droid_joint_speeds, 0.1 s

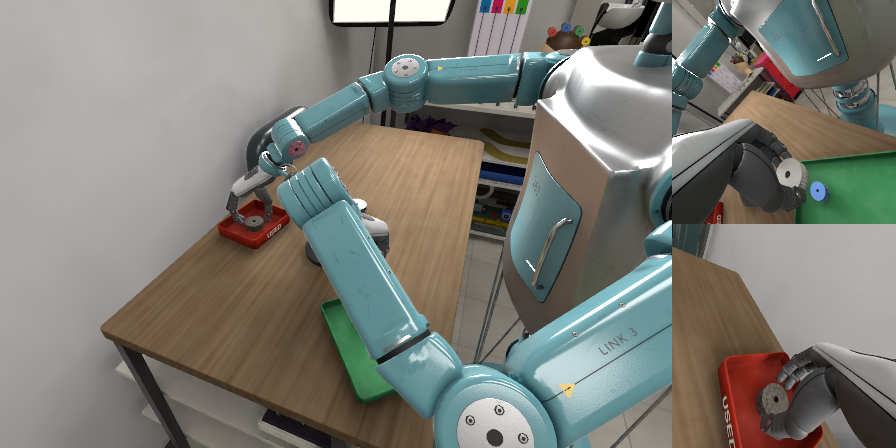R joints 96 14 -118 45 90 -33 29, 719 -150 31, 0 0 -100, 98 21 0, 46, tips 15 14 124, 24 75 125, 7 75 126. L joints 63 29 -44 100 93 -100 -57, 431 107 126, 0 1 -100, 48 88 1, 37, tips 15 -18 124, 21 -70 125, 4 -70 126. Torso joints 258. Base. Camera 425 541 541, 10 -80 -59, -99 -13 0

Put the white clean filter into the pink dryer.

[0.43, 0.31, -0.20, 0.51, 0.39, 0.00, -0.33, 0.25, 0.000, -0.053, 0.000, 0.000, 0.059, 0.000, 0.000, 0.055, 0.000, 0.51, -0.63, -0.08, -0.52, -0.10, 0.04, 0.39, 0.76, 0.000, 0.000, 0.000, 0.000, 0.000, 0.000, 0.000, 0.000, 0.000, -0.010, 0.000, 0.000, 0.00]
